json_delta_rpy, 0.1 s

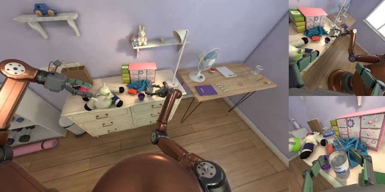R 769 -206 113, 69 62 -37, 67 -74 0, 102. L 592 202 384, 7 -75 -66, -90 -33 28, 138. Camera 157 -16 790, 62 -14 -77, -22 -98 0

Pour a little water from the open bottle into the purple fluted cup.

{"right": {"position": {"x": -4.2, "y": -5.2, "z": 2.9}}}
